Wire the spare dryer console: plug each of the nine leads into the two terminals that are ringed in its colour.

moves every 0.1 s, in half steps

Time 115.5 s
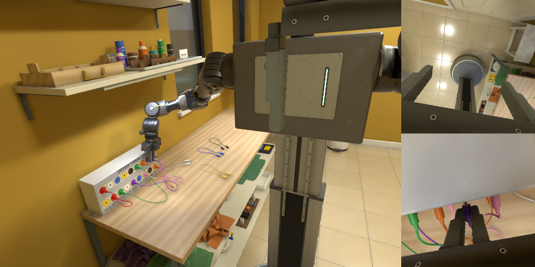C522 R418648530482598510548500588011e489568534 L531521295500600500414500552110e585458333

R489498506
R487498506
R487498506500500502500
R485498507
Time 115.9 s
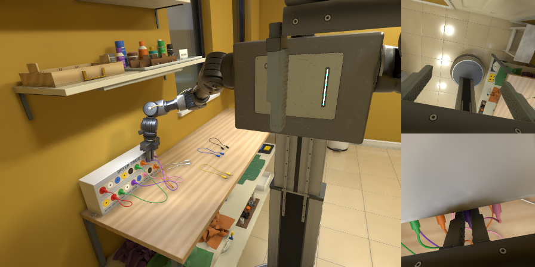C522 R417648531483598509547500588011e487568534 L532522295500600500414500552110e585458333

R483498509
R481498509
hold
hold
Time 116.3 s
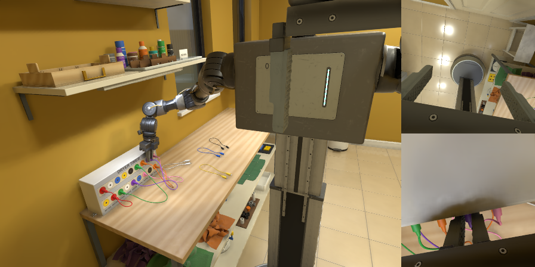C522 R416648532483598509547500588011e486567534 L532522295500600500414500552110e585458333

R488498504
R494498501
R498498500
R502498498
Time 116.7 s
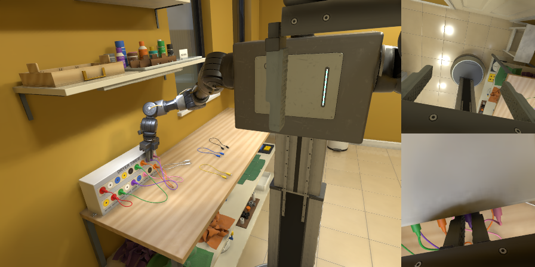C522 R416648532482598509548500588011e487568534 L531521295500600500414500552110e584458333

R504498497
hold
hold
R502498500
hold
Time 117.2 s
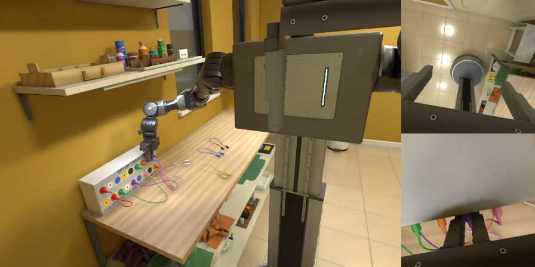C522 R416649532481598510548500588011e488568534 L531521295500600500414500552110e584458333

hold
hold
R500500500
hold
hold
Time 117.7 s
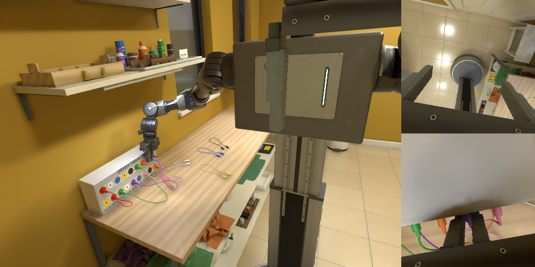C522 R416649532482598510548500588011e487568534 L531521295500600500414500552110e585458333

hold
R500500500500500500515
hold
hold
hold
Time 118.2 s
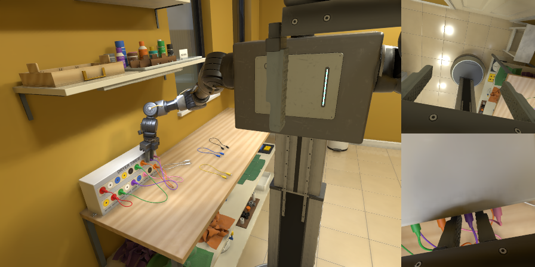C522 R416649532482598510548500588026e487568534 L531522295500600500414500552110e585458333

hold
hold
R506492499
R519470495500502500500
R541456501502508502500
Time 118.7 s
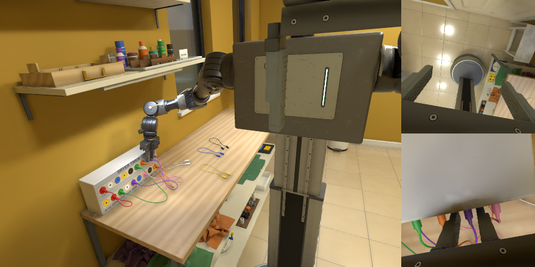C522 R417646531482598510548500588026e489567535 L531522295500600500414500552110e585458333

R568480531505522507500
R588516564506534511500
R595542581508542511500e618542492
R590554588510544511500e615574462
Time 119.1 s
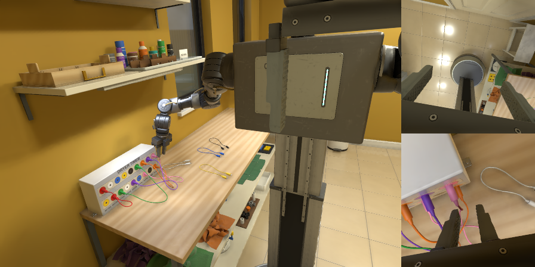C522 R434647542479596519566500575026e508570537 L532522295500600500414500552110e584458333

R586562587512544510500e605578450
R587564585512548508500e588556457
R580554576513560506500
R568542564511572504500
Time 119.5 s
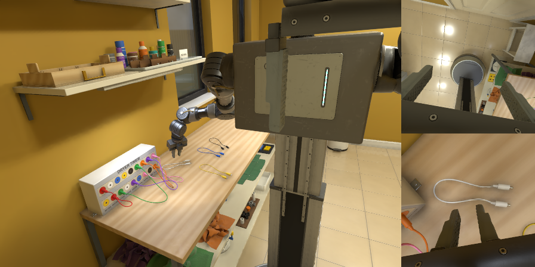C522 R451659560482593533588500547026e526582528 L531522295500600500414500552110e584458333

R548530545509578503500
R531518525504580501500
R518510511504582501500
R513506506504582499500
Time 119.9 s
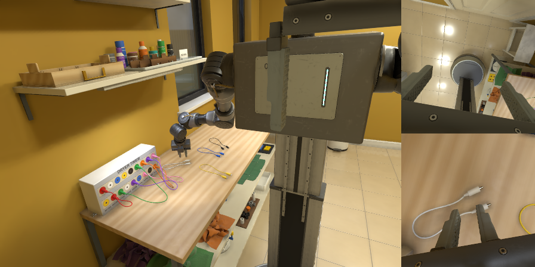C522 R459664566503591541600500492026e521591521 L532521295500600500414500552110e584458333

R513504504502582498500
R513504504502582500500
R514506502502582500500e435526462
R512504500502582498500e440516470
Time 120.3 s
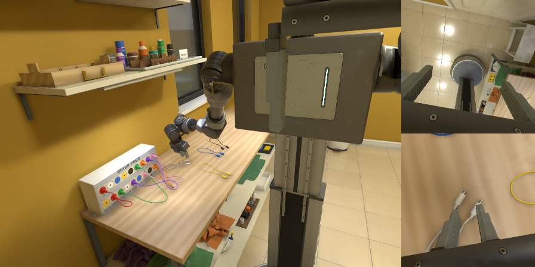C522 R463665567526591534579501438026e507599513 L531521295500600500414500552110e584458333

R512504498500582498500e444506481
R510504498502580498500e450496494
R508504499502574498500e458492501
R506502499502566500500
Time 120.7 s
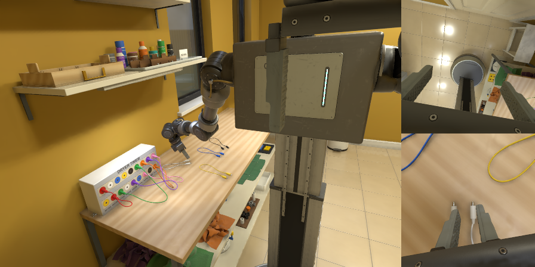C522 R465666567541590514533500405026e496599511 L531522295500600500414500552110e585458333

R504502499500550500500
R504502499500534500500
R502500500502518500500
R500498498502506500500
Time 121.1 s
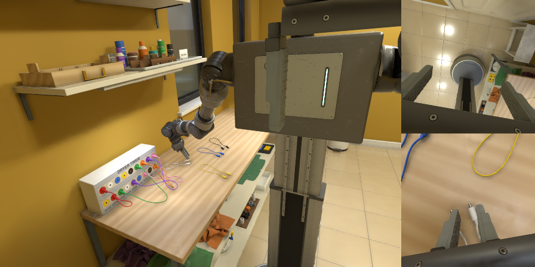C522 R466667567544590502505500400026e492597512 L531521295500600500414500552110e584458333

hold
R500500500
hold
R498508500500494500500
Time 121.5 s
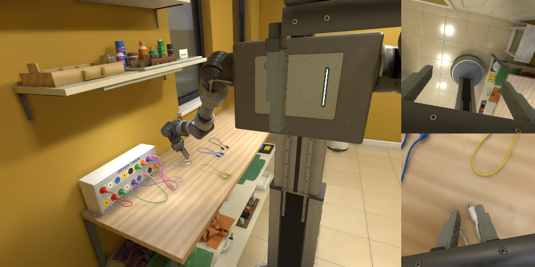C522 R466666567544590503505500400026e492597512 L531522295500600500414500552110e585458333

R493518495500484500500
R493532493500480500500
R495544493500480500500
R497544496500486500500
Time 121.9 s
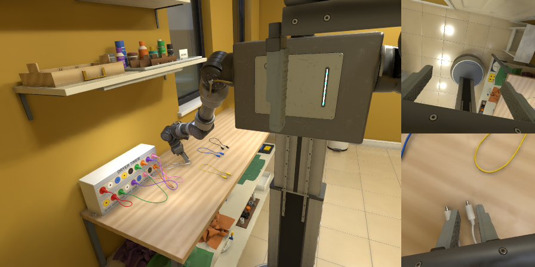C522 R465673566543590508517500401026e492597512 L531522295500600500414500552110e584458333

R498534498500492500500
R498522500
hold
hold
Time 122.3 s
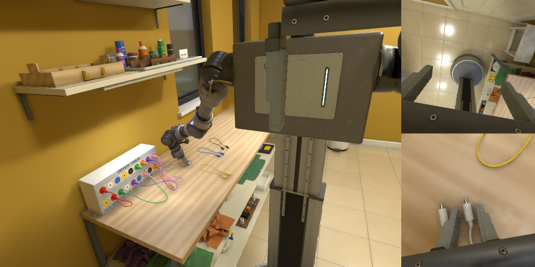C522 R464678566543590509521500402026e490596512 L531521295500600500414500552110e585458333

R502500500500500502473
hold
hold
hold
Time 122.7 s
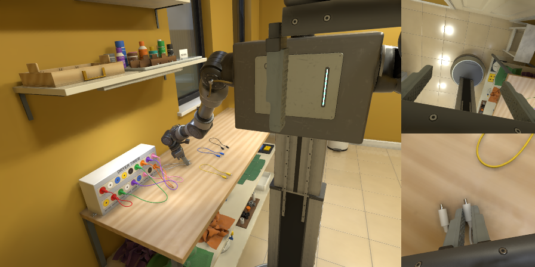C522 R465678566542590509521500402011e491596512 L531522295500600500414500552110e585458333

hold
R497480496
R494452491500496498500
R492436467500480498500
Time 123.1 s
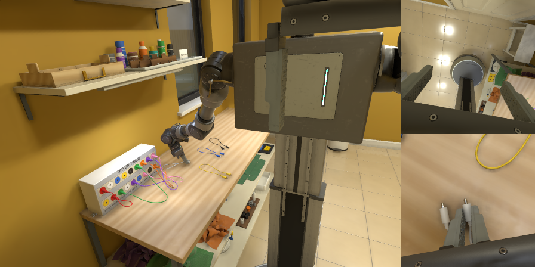C522 R464673565543590510522500402011e493598510 L531521295500600500414500552110e584458333

R495438432500460498500
R494450402500442500500
R491464386500432500500
R490474380500430498500e546550399
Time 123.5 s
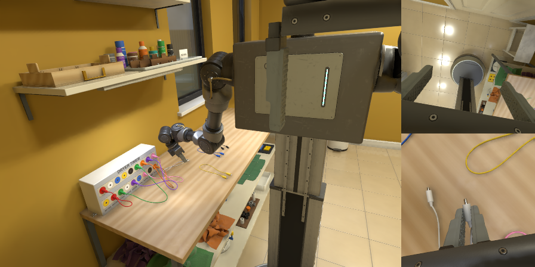C522 R462663547536590525556501417011e504611493 L531521295500600500414500552110e584458333

R488478378500428498500e542540400
R486480379500428498500
R483480377498426498500
R485478377498426498500
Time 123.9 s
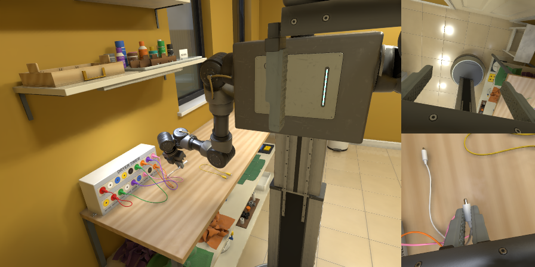C522 R459658522519590540590500456011e514618473 L531521295500600500414500552110e585458333

R485476375500426500500e546512423
R483478373500426500500e541506430
R477478376500426500500e535502441
R461478389498426500500e523500468
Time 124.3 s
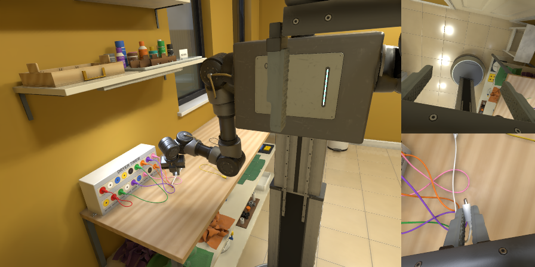C522 R456653497497589545600500507011e523619459 L532521295500600500414500552110e585458333

R438478411498424500500e498502490
R411478440500422498500e472502517
R385478469500424500500
R370480489498426500500
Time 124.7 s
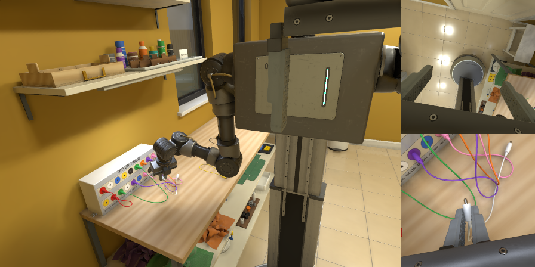C522 R439648483475589537582499558011e518619461 L532522295500600500414500552110e584458333

R366484498498430500500
R371502505500440502500
R381530518500458502500
R405558528498476500500
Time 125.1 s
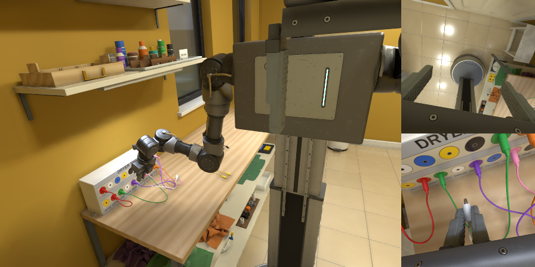C522 R412649484462589524551499586011e500616475 L531522295500600500414500552110e585458333

R431576534498490500500
R450574531
R465558522
R480536512
